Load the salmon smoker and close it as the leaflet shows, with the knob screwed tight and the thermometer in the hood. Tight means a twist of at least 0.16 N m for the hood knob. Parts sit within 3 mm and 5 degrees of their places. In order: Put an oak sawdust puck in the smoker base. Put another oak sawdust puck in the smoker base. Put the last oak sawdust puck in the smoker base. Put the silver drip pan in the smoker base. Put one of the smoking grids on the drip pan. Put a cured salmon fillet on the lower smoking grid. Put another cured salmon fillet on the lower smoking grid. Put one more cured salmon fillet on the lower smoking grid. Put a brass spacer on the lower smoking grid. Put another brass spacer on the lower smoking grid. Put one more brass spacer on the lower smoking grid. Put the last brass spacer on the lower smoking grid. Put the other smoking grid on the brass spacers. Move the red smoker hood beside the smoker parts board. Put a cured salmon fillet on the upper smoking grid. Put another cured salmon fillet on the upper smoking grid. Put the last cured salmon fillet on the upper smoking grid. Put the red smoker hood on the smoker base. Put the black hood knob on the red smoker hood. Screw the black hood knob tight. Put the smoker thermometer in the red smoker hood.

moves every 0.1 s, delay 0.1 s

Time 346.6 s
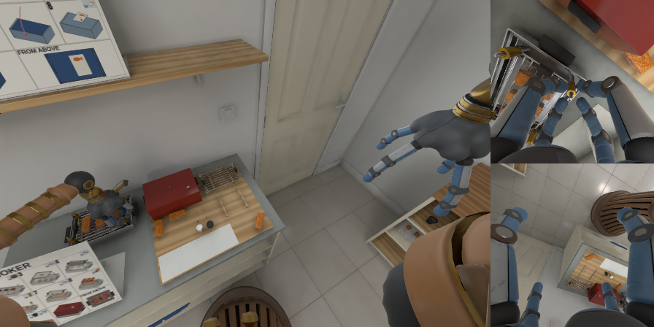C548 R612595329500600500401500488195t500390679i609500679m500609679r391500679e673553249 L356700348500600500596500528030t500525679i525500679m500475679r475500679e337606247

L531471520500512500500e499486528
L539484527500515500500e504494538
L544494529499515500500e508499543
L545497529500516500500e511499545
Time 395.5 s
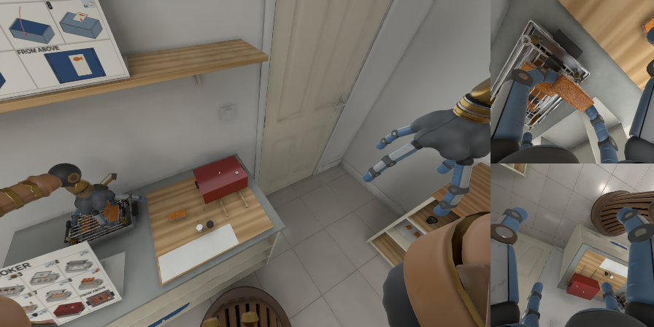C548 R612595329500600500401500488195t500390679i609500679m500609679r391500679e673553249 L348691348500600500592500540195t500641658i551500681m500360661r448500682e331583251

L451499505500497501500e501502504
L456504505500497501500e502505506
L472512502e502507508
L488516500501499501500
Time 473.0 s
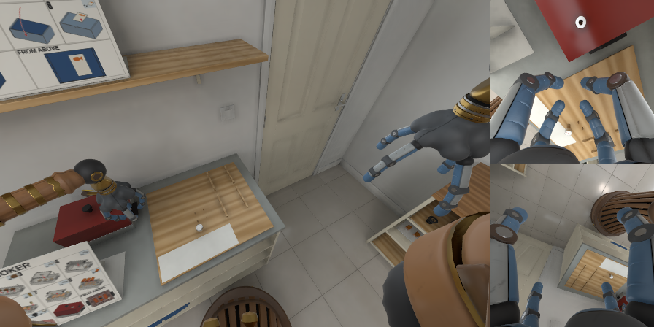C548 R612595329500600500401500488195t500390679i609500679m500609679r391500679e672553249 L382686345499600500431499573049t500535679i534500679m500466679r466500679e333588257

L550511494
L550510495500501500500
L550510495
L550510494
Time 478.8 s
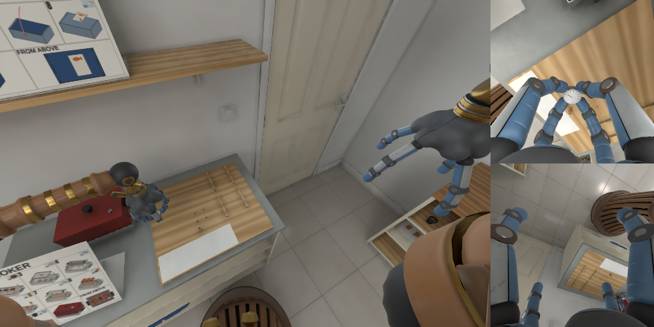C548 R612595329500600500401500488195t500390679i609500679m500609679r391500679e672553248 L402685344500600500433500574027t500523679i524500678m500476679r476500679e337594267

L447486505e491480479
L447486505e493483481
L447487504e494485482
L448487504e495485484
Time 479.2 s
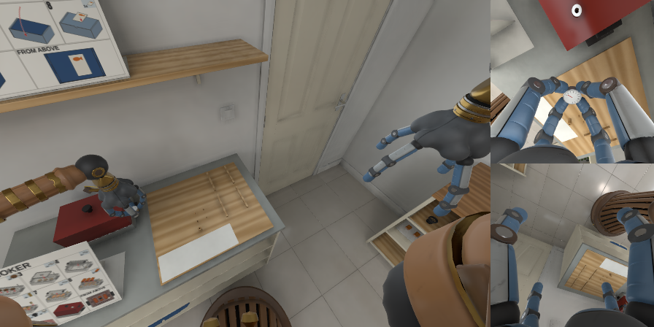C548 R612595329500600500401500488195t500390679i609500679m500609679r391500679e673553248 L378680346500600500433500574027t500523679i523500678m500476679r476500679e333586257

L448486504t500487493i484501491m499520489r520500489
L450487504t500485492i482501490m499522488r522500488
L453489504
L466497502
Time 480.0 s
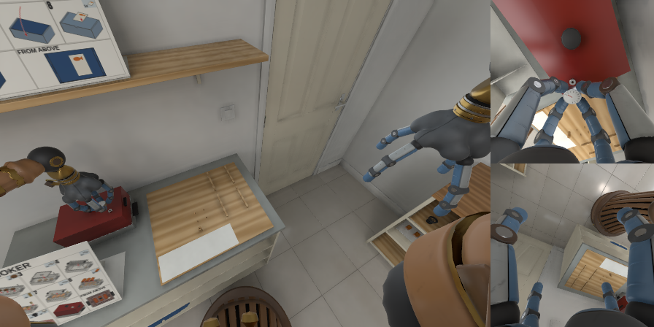C548 R612595329500600500401500488195t500390679i609500679m500609679r391500679e673553249 L347675350500600500433500574027t500523679i524500678m500476679r476500679e331580249

hold
hold
L500500499
L500501499
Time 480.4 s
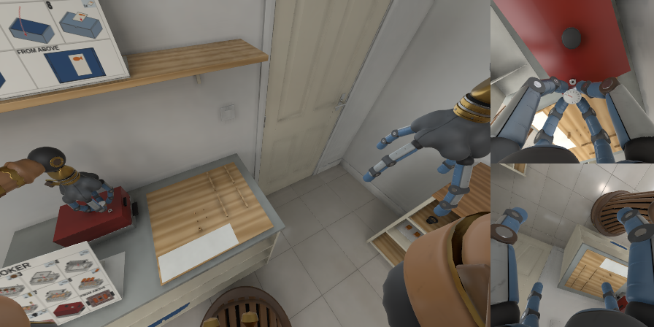C548 R612595329500600500401500488195t500390679i609500679m500609679r391500679e673553249 L347675350500600500433500574027t500523679i524500678m500476679r476500679e331580249

L501502499
L501504500
L501506500
L500507499
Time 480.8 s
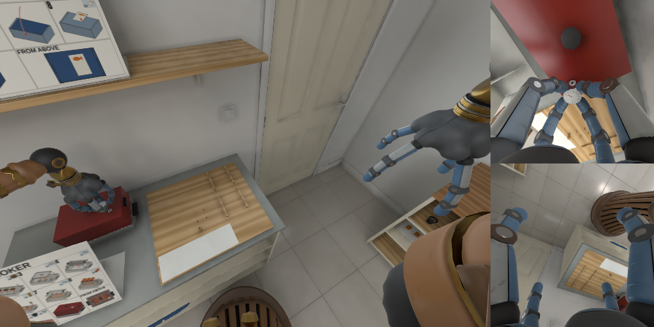C548 R612595329500600500401500488195t500390679i609500679m500609679r391500679e673553249 L347677350500600500433500574027t500524679i524500678m500476679r476500679e331581250

L500508498
L500508499
L500508499
L500509499
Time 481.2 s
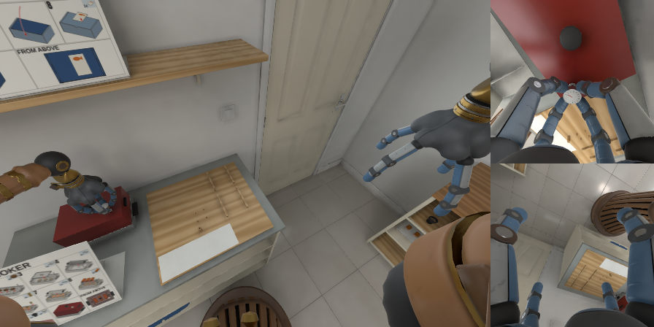C548 R612595329500600500401500488195t500390679i609500679m500609679r391500679e673553249 L347681350500600500433500574027t500524679i524500678m500476679r476500679e331583250

L501511499
L501512499
L500512499e501504503
L500509499
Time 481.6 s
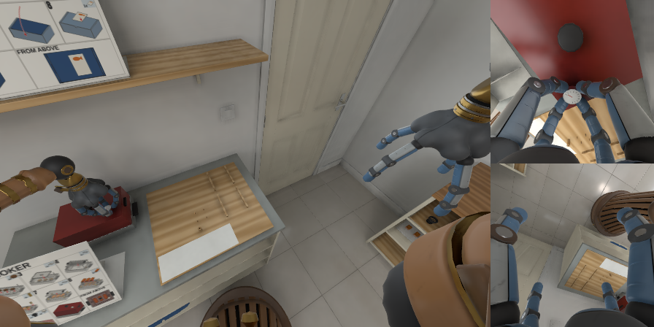C548 R612595329500600500401500488195t500390679i609500679m500609679r391500679e673553249 L347686350500600500433500574027t500524679i524500678m500476679r476500679e332586251

hold
Lm499515493
hold
hold
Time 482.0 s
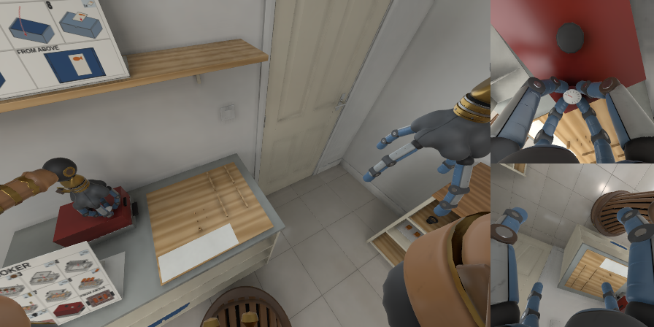C548 R612595329500600500401500488195t500390679i609500679m500609679r391500679e673553249 L347687350500600500433500574027t500523679i524500678m500476679r476500679e332587251

Lt500494497i494500497m499508496r509500496
Lt500501500i499500500m500501500r501500500
Li501500500m500499500r499500500
Lt500502500i501500500m500499500r498500500
Li502500499m500498499r498500499
Lt500502499i503500499m500497499r497500499
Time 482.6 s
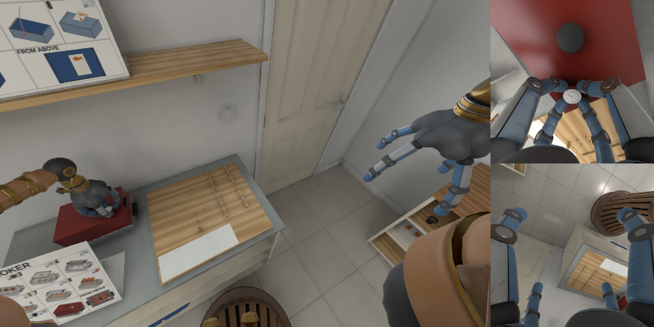C548 R612595329500600500401500488195t500390679i609500679m500609679r391500679e673553249 L347687350500600500433500574031t500526680i526500679m500474680r474500680e332587251

Lt500508499i509500500m500491499r492500499
Li508500501m500493500r493500500
Lt500505500i504500501
hold
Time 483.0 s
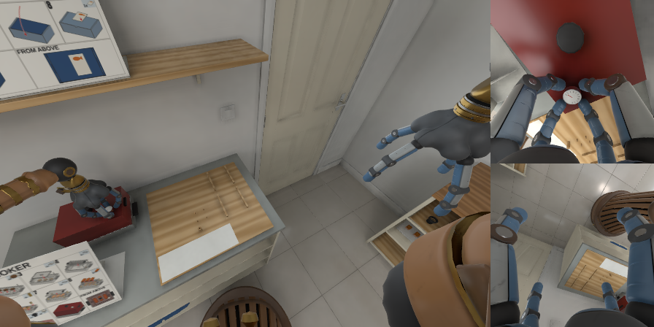C548 R612595329500600500401500488195t500390679i609500679m500609679r391500679e673553249 L347688350500600500433500574044t500532679i532500678m500468678r468500679e332587251

L500493499
L500483499
L503472499
L508462499i501500500
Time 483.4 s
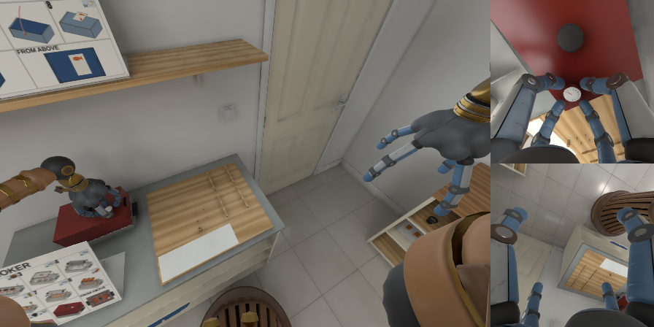C548 R612595329500600500401500488195t500390679i609500679m500609679r391500679e673553248 L348683350500600500433500574047t500533679i533500679m500467679r467500679e331583250

L519462498e498480502
L532470498e499483507
L543481499e500492510
L547491499e501498513
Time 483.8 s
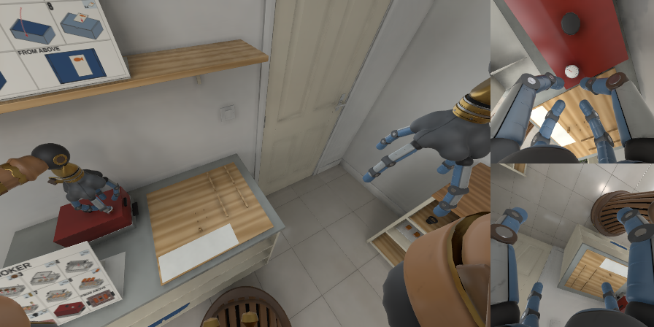C548 R612595329500600500401500488195t500390679i609500679m500609679r391500679e673553249 L356670350499600500433499574047t500533679i533500679m500467679r467500679e331577251

L549497499e503502519
L549499498e503502520
L548499498e504503522
L545498498e505504523
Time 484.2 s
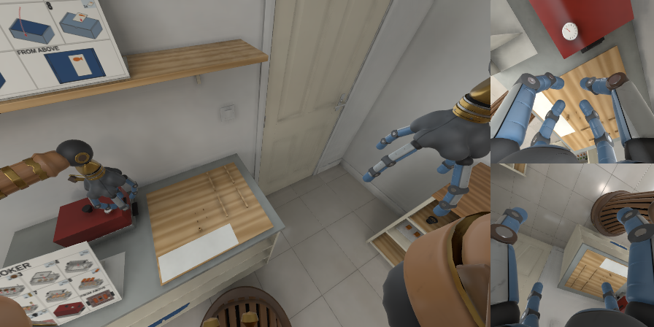C548 R612595329500600500401500488195t500390679i609500679m500609679r391500679e673553249 L377667349499600500433499574047t500533679i534500679m500467679r467500679e332577257

L538498498
L528499498
L516499499
L506499499
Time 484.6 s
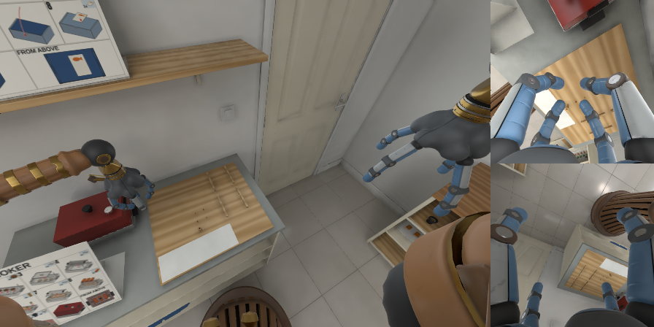C548 R612595329500600500401500488195t500390679i609500679m500609679r391500679e672553248 L394667349499600500433499574047t500533679i534500679m500467679r467500679e333578266

hold
hold
hold
hold
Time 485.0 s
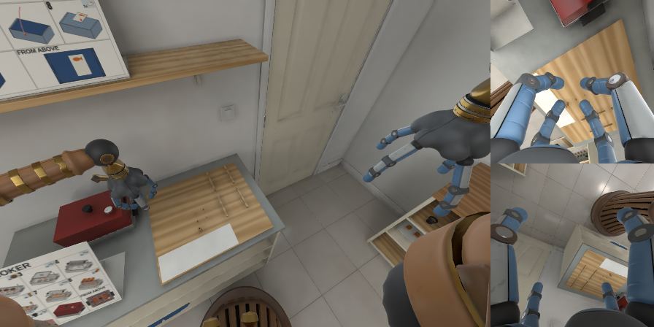C548 R612595329500600500401500488195t500390679i609500679m500609679r391500679e672553248 L396666349499600500433500574047t500533679i534500679m500467679r467500679e334579267

hold
hold
hold
hold
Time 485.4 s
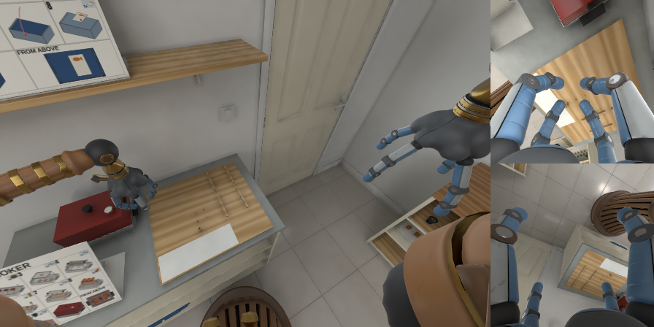C548 R612595329500600500401500488195t500390679i609500679m500609679r391500679e672553248 L395667349500600500433500574047t500533679i534500679m500467679r467500679e334579267

hold
hold
hold
hold
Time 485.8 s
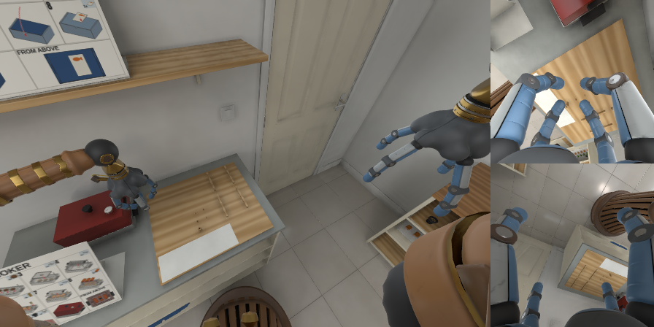C548 R612595329500600500401500488195t500390679i609500679m500609679r391500679e672553248 L395667349500600500433500574047t500533679i534500679m500467679r467500679e334579267

done
